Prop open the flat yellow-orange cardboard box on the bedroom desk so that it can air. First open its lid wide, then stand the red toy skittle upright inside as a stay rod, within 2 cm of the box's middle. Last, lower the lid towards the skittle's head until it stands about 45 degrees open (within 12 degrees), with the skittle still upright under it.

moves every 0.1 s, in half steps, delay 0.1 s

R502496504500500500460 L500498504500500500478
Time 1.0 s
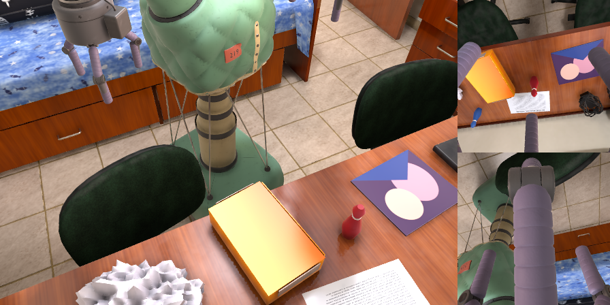C549 R442594378500600500424500435102e423490452 L538581413500600500576500565102e540497498

R503500501499502498460 L499504498501496502500
R506506499500504496460 L497514488501490506500
R513516494500510491500 L495528478503482512500
R520526491500516485500 L492540468505472517500
R526532489500520480460 L491546465508464523500
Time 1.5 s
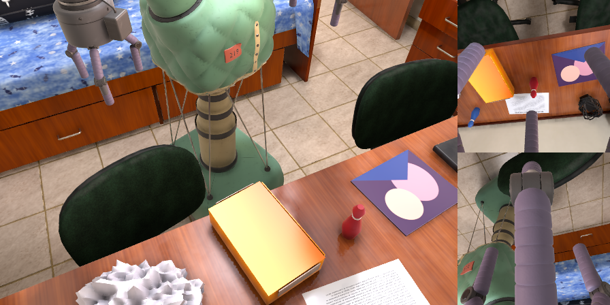C549 R443596377503600500422503438081e423491450 L537584411496600501572502569082e541500494

R527534488500524476460 L492548462509460525500
R527534488499526474460 L491546465508460527500
R527534488499526474464 L491546465507458525500
R526534489499526474500 L491546465507458525500
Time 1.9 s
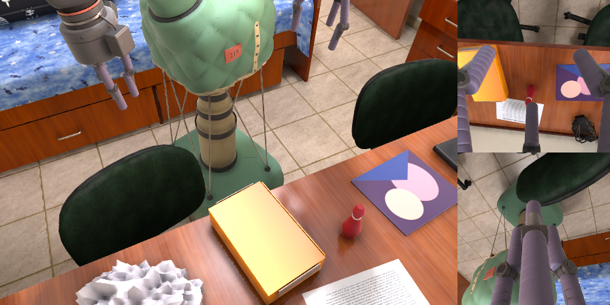C549 R447601375514599500416512447017e423492447 L536591405484599504557506582080e543506487

R526534489502524475500 L490546463507458525500
R526532489501526473500 L490546463508460527500
R527532486501526473500 L492546462508460527500
R527534488499526474500 L492546462508458527500
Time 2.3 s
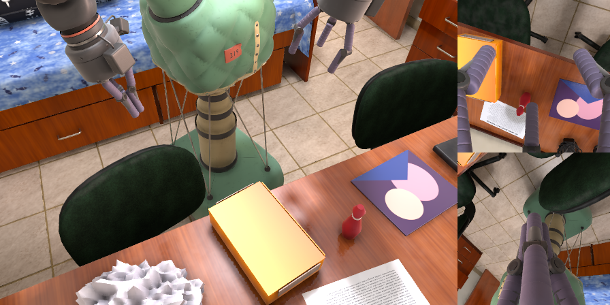C549 R452608372529596498412526461002e422496442 L534600398468595502533509594080e547516479

R527534488500526476500 L492546462507458525500
R527534488500526476500 L489546461507458525500
R527532486499526474500 L489544461507458525500
R527532486499524474500 L491546460508458527500
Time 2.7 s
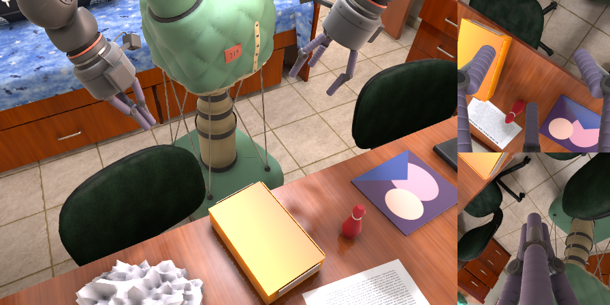C549 R456614370542591493412539474002e421499437 L533608391454589497510508599080e550524474

R525532487499524474500 L492544462508458527500
R525532487499526474500 L492546462508460527500
R525532487499526474500 L492544462507460525500
R525532487500526476500 L492546462509460525500
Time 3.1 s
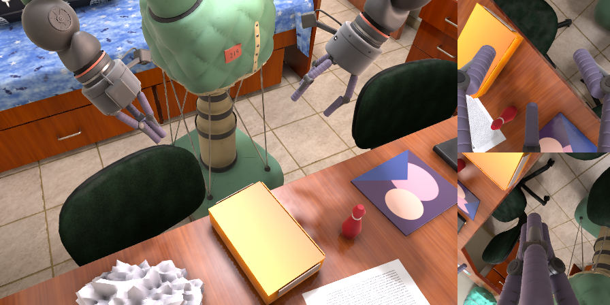C549 R461620367553584487415551486002e420503433 L532616384443582490486503599080e553532470

R525534487502526475500 L492544462509458525500
R525534487502526475500 L491546460507458525500
R525532487499526474500 L493546459507458525500
R525530487499526474500 L492546462507458525500
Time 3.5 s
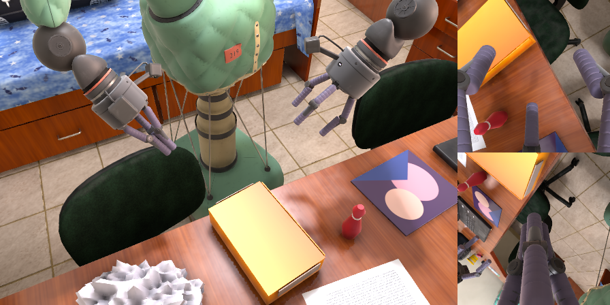C549 R464625365561577481421561497002e420507429 L530622378437575481467496594080e555538468

R525532487499526474500 L492544462507458525500
R524532485499526474500 L494544461508458527500
R524532485499526474500 L494544461508458527500
R524532485500526476500 L492546462508458527500
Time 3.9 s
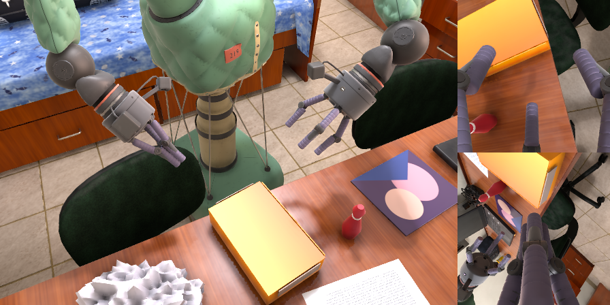C549 R469631362568567471432573509002e419516423 L529631371432566467445484582080e557548465

R524532485500526476500 L490546463507458525500
R523534488500526476500 L492546462509458525500
R522534486499526474500 L492546462509458525500
R522534486499526474500 L490550463509458525500
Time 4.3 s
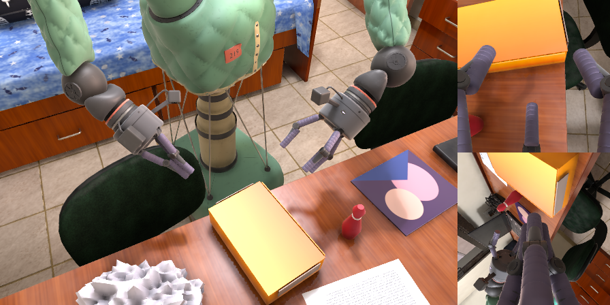C549 R473637359572558461445581518002e419524419 L528639364432558455431472567080e557555463

R522536486500524476500 L487554462507460525500
R520534487500520480500 L485552467505464522500
R517528490501514487500 L487546471503472516500
R513518494500510491500 L488534483502482510500
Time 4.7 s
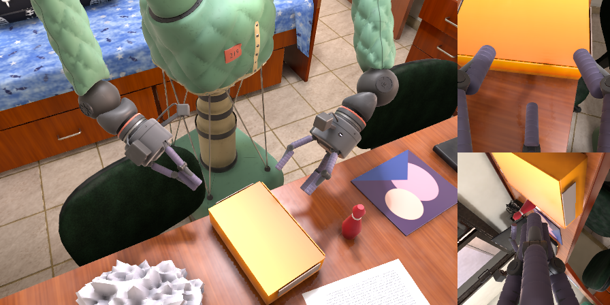C549 R476643357573549453458587525002e420532414 L526648358436551443423459550080e555564461

hold
R503502501
R502498504500500500500 L499498503
hold
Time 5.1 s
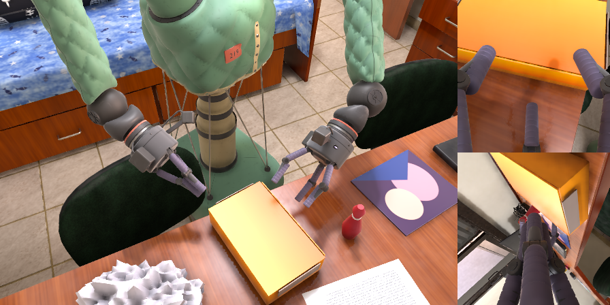C549 R477645356573547450462589526002e420534413 L525651356438549440422457545080e554566461

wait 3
R500494504 L500494504
R500492504 L500492504
hold
hold
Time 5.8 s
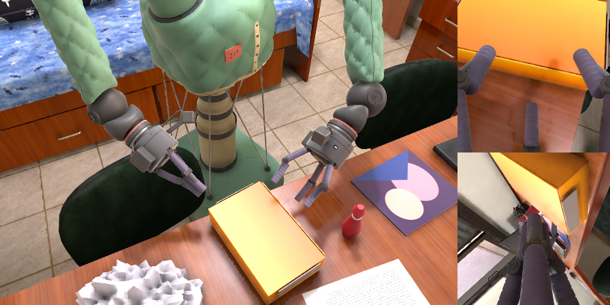C549 R477645356573547451461588526002e420534413 L525651356438549439422457545080e554566461

R502496504
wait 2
R505502496 L493504499
R510510487 L483514490
R518524472 L471526480
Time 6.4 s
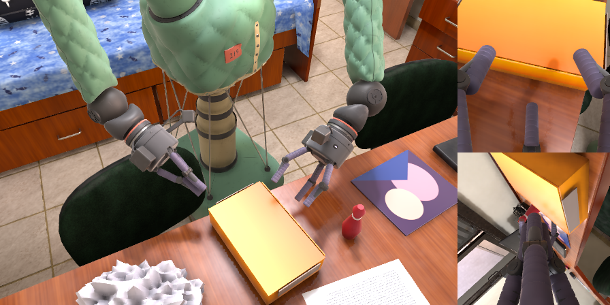C549 R478645356573547451461588526002e420535413 L524651356438549439422457545080e554567460

R524536465 L463532471
R522540466 L463526471
R516538477 L465516476
R508530488498500501500 L474504481498498501500
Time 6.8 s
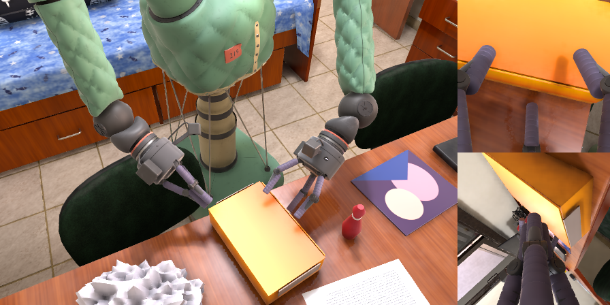C549 R481651350573547451461588526002e423541408 L519657351437550440422456545080e549574457

R503522497 L479498487
R502512499
R501508502500500500500 L493496499
L494492501
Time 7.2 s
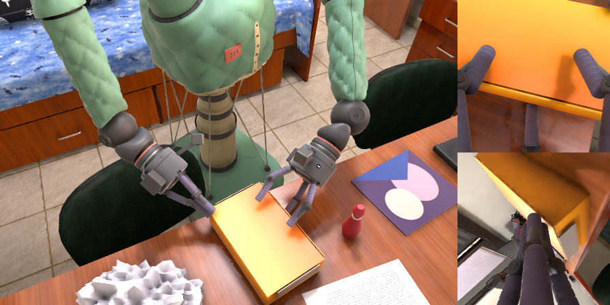C549 R482654349574546450462589525002e423544407 L516657349438549439422457545080e547575457

L496484502
L496476502
L497468503
R504506505 L499456503
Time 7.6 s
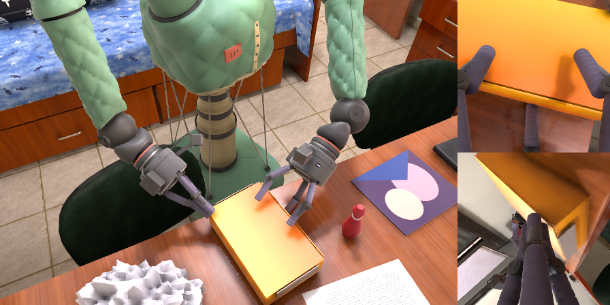C549 R481654349574545450462589525002e423544407 L516655349438549439422457545080e547573457

L499446503
L496434502
R504506505 L493426499
R502506505 L487422495
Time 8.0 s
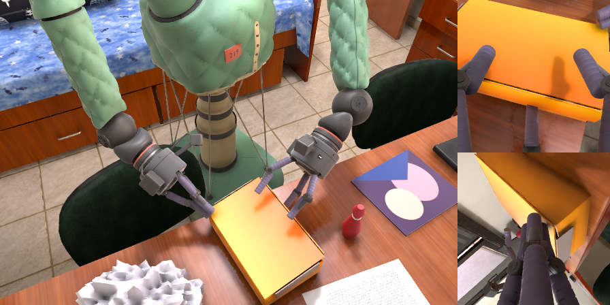C549 R481654349574545450462589525002e423544407 L516647349438549439422457545080e547566457

R502506505 L483420490
L476422486
R502508505 L474426485
L475440487
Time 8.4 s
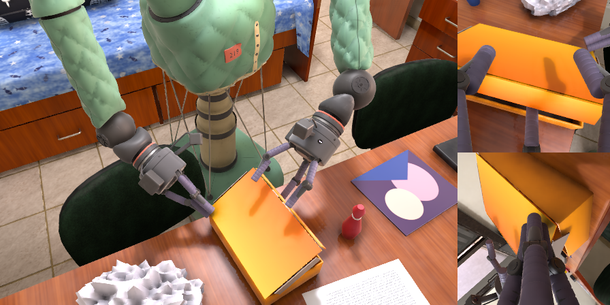C549 R481653348574545450463589525002e423544407 L514637347438549439422457545080e546559458

R505510506 L477452488
L486470493
hold
R509508509
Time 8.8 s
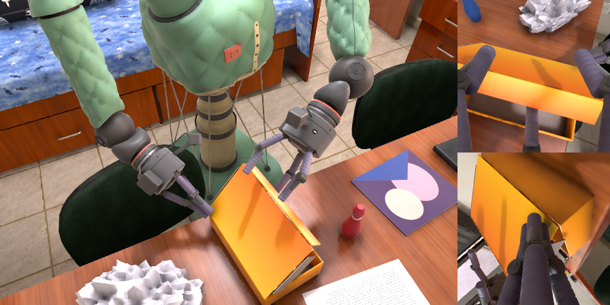C549 R481654349574546450462589526002e423544407 L510629345438549439422457545080e543554458

hold
hold
hold
hold
hold
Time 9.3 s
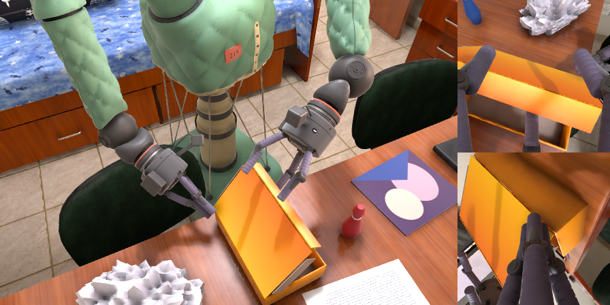C549 R482655349574546451461589526002e423544407 L510628344438549439422456545080e543554458

hold
R498494501
hold
hold
R499496503
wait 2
R494486505 L504502505
R488474512 L508506508
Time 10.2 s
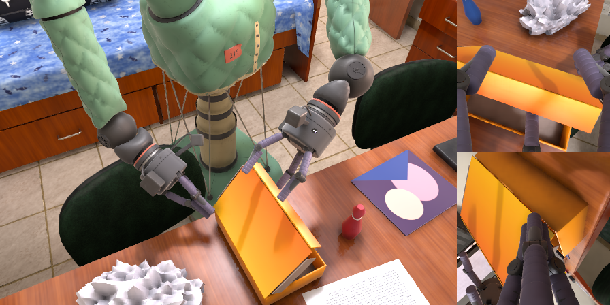C549 R481654349574546451461589526002e423544408 L510628344438549439422456545080e543554458

R482468532500502500500 L509512509
R483472556500504500500 L509512511500498500500
R500480574e492472517 L508510512498496501500
R522488580500504500500e506484513 L505508511498494501500
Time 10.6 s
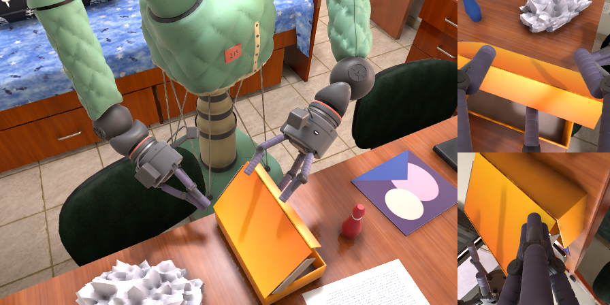C549 R478651354573547450462589526002e421539411 L511631345438549439422456545080e544555458

R556496576500506500500 L501504508497494503500
R580502567500506500500 L499504507497494503500
R597508560500506500500 L499500507497494503500
R599508546500506500500 L499500507497494503500
